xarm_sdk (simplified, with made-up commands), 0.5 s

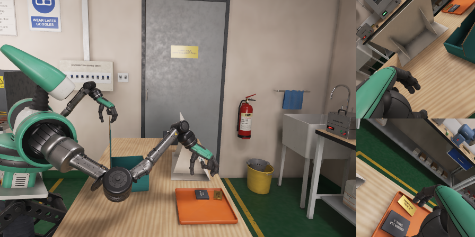R 624 -412 108, -1 0 -100, 84 -54 -1, 69, tips 15 5 125, 24 89 125, 6 89 125, -10 40 66, -21 39 59. L 459 246 224, -1 -1 -100, -79 62 0, 40, tips 16 -19 124, 23 -74 125, 6 -74 125, -10 -41 66, -22 -39 59. Base. Camera -70 -1192 546, 57 80 -20, 82 -58 3
right.set_servo_cartesian([624.1, -412.4, 108.1, -179.5, 0.0, 57.5])
right.set_gripper_position(608)
right.move_thumb(15.1, 5.0, 124.6)
right.move_index(23.6, 88.6, 125.3)
right.move_middle(6.1, 88.7, 125.1)
right.move_ring(-9.9, 40.1, 65.9)
right.move_little(-21.1, 39.4, 59.4)
left.set_servo_cartesian([459.2, 246.4, 224.2, 179.8, -0.6, -128.2])
left.set_gripper_position(354)
left.move_thumb(15.5, -19.0, 124.5)
left.move_index(23.3, -73.8, 125.5)
left.move_middle(6.3, -74.1, 125.0)
left.move_ring(-10.2, -40.5, 65.9)
left.move_little(-21.7, -39.3, 59.3)
base.move(0.0, 0.0, 0.0)

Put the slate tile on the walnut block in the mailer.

right.set_servo_cartesian([621.1, -412.0, 31.8, -179.6, 0.0, 57.6])
right.set_gripper_position(560)
right.move_thumb(15.1, 9.7, 124.6)
right.move_index(23.6, 85.7, 125.3)
right.move_middle(6.1, 85.5, 125.1)
right.move_ring(-9.9, 40.1, 64.9)
right.move_little(-21.1, 38.4, 59.5)
left.set_servo_cartesian([459.3, 246.4, 224.1, 179.7, -0.6, -128.2])
left.set_gripper_position(356)
left.move_thumb(15.3, -18.3, 124.5)
left.move_index(23.3, -73.7, 125.5)
left.move_middle(6.3, -74.6, 124.9)
left.move_ring(-10.2, -40.9, 65.8)
left.move_little(-21.6, -38.7, 59.5)
